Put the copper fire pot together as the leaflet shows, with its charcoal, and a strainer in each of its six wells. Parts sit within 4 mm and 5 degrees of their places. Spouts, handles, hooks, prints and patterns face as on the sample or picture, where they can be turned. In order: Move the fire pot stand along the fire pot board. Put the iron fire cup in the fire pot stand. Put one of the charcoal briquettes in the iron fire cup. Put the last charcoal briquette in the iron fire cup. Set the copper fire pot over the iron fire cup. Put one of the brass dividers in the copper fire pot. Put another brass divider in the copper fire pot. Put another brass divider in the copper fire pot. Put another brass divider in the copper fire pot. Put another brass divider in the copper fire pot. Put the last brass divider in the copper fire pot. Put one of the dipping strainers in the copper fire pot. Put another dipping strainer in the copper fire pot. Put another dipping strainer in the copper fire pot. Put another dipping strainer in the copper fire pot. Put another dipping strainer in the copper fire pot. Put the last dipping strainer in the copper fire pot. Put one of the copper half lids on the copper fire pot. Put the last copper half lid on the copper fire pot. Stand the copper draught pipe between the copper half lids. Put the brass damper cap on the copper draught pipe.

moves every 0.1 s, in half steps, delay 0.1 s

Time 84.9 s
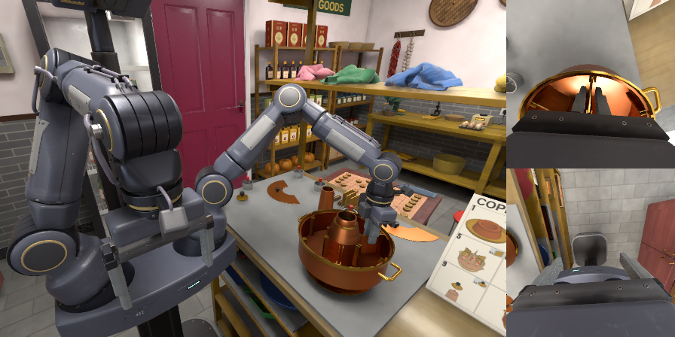C524 R471573316500600500421500439110e417506372 L587620395500600500510500400016e529527436

L504414522
L518440557500492500500
L530482589500484500500e493506525
L537512607500478500500e504518532
L538518612500478500500
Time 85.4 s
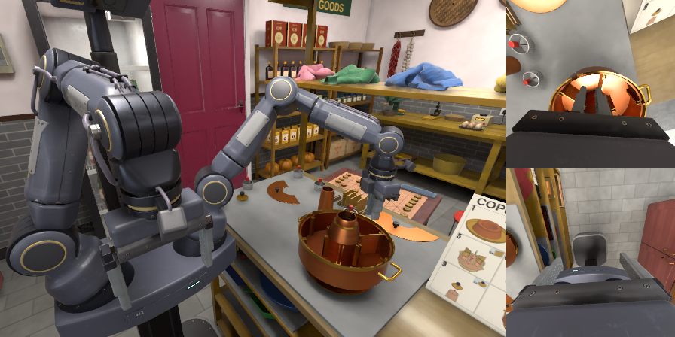C524 R471573315500600500421500439110e417506372 L591605406500600500515500401016e523522438

L538514614500478500500
L536512611500478500500
L537516609501478498500
L537520609501478498500
L537524609500480500500
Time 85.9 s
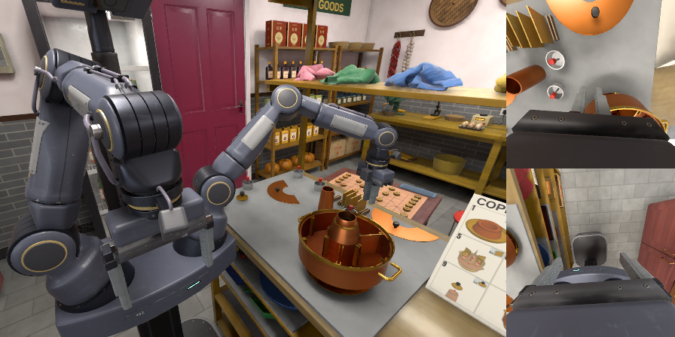C524 R471573316500600500421500439110e417506371 L601610434500600500534500406016e527529445

L537524607500480500500e533558532
L537522609502478499500e533566532
L535518607502478499500
L532530596501480498500
L526542573500484500500
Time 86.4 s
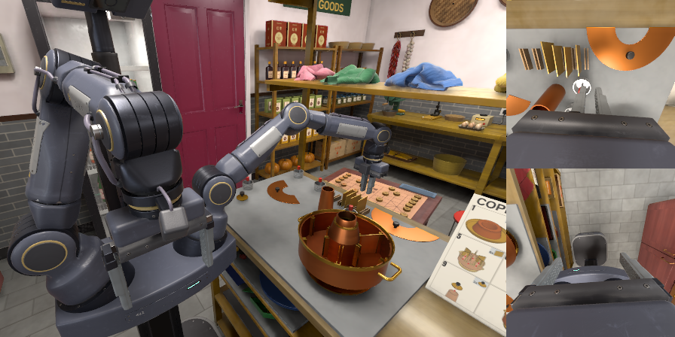C524 R471573316500600500421500439110e417506371 L612616462500600500551500414016e535544452

L513548543
L504542516
L498528501
L496516499501498498500
hold
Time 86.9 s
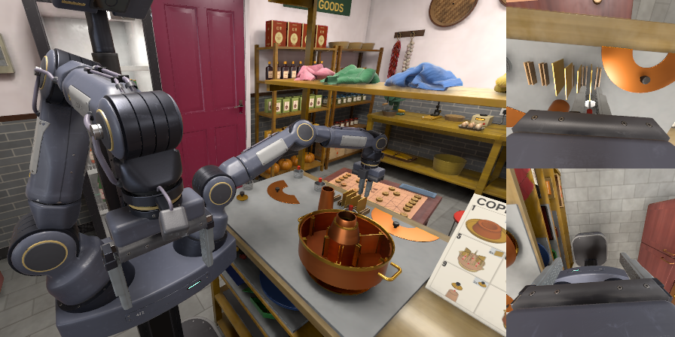C524 R471573316500600500421500439110e417506371 L615627473499600500557500418016e540557454

hold
hold
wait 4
L498512499500498500500
L500528500500496500500
L500538500500496500500
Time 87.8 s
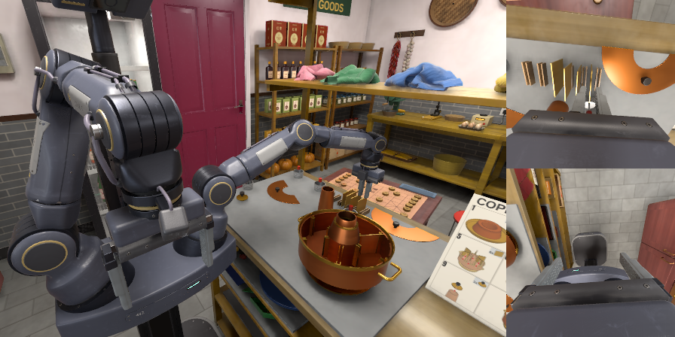C524 R471573316500600500421500439110e417506371 L616628473500600500558500419016e540557454

L500532500
L498518501
hold
L496498501
L496498499500500500484
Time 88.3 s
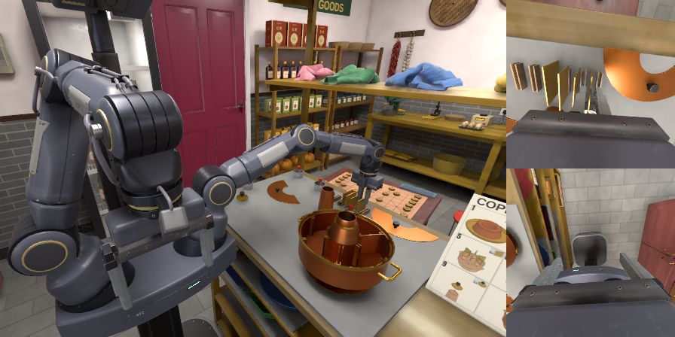C524 R471573316500600500421500439110e417506371 L616635473500600500560500420016e541560455

hold
hold
hold
hold
hold
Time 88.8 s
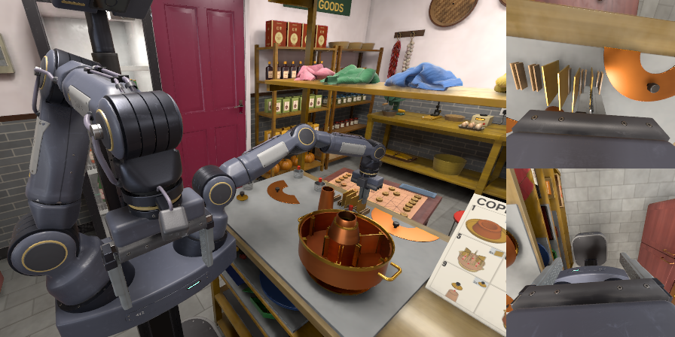C524 R471573316500600500421500439110e417506371 L616635473500600500560500420003e541560455

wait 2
L498480499
L498458499
L496426501
L494404498
L483400485501502498500
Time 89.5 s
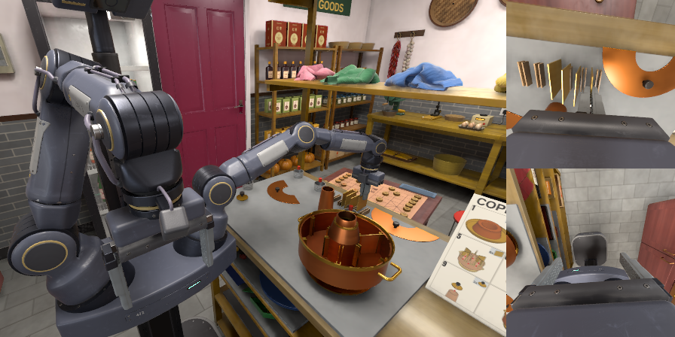C524 R471573316500600500421500439110e417506371 L616628473500600500560500420002e541557454

L469414469500504500500
L448448449500508500500e448414502
L431480434500512500500
L418492428500514500500
L412488427499514502500
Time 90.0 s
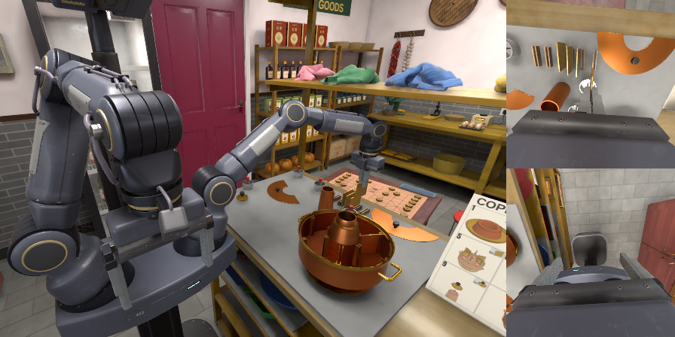C524 R471573316500600500421500439110e417506371 L607612463501600501555500417002e530538453

L413476429498514501500
L415464430498516501500
L420452437500516500500
L422446436500516500500
L422444436499516502500
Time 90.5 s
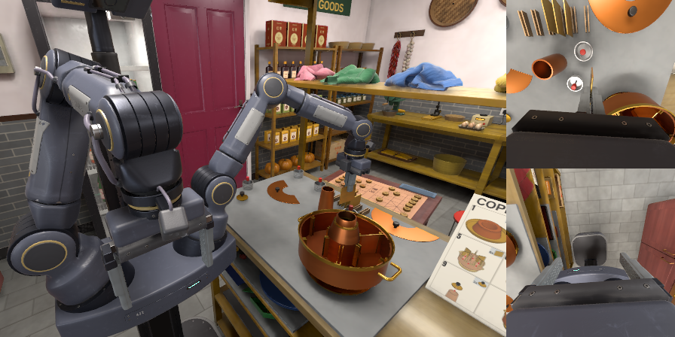C524 R471573316500600500421500439110e417506371 L588607447500600500545500411002e512518445

L425444434499516502500
L427446433499516502500
L426450428500516500500
L426458422500516500500
L429464419498516499500e434476453
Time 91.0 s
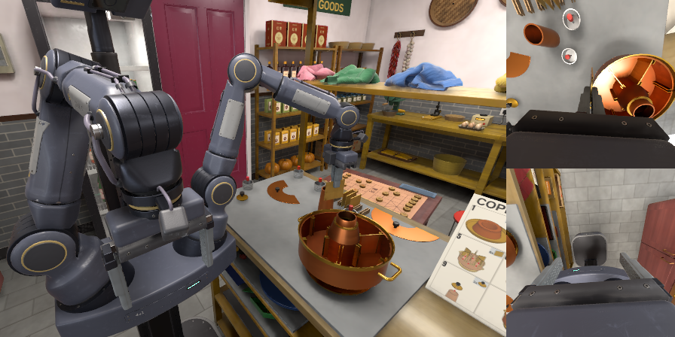C524 R471573316500600500421500439110e417506372 L567592428500600501531500405002e494505432

L433474411498516501500e443482460
L439484411499514502500
L445498402500514500500
L452510402500516500500
L464532418498514499500
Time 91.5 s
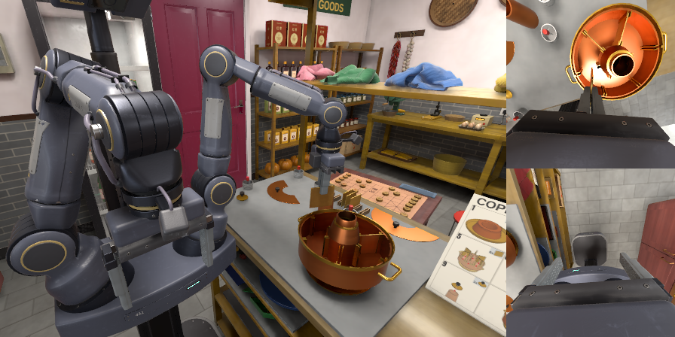C524 R471573316500600500421500439110e417506372 L551587405500600501518500402002e480501424

L477550438498512501500
L488550466
L495540486
L498526499
L498514501
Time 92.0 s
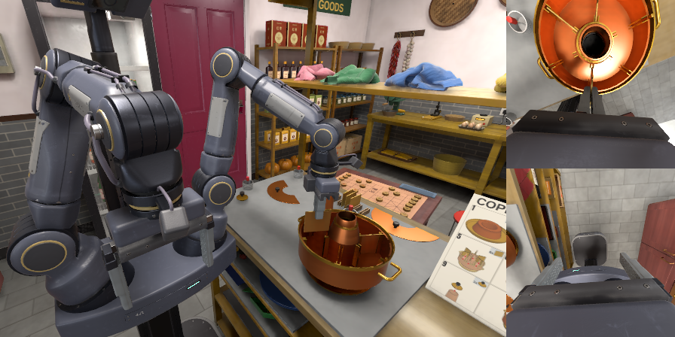C524 R471573316500600500421500439110e417506372 L546598391500600500510500400002e488503429

L498504501
hold
L498498501
hold
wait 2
L498508499
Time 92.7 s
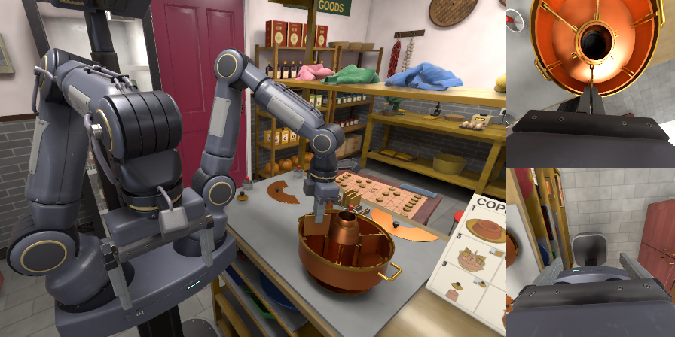C524 R471573316500600500421500439110e417506372 L546600392500600500510500400002e489503430

L498518499501502498500
L498528499
L496532501
L496538501
L496542501
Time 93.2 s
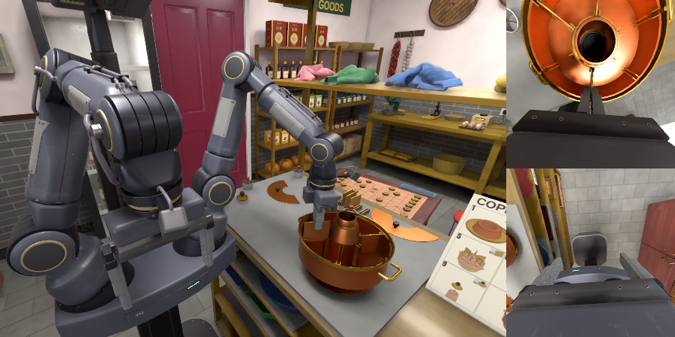C524 R471573316500600500421500439110e417506372 L546607391500600500509500400002e494505432

L498544499
L498544499e549526526
L498540499e544526522
L498530501
L496520501
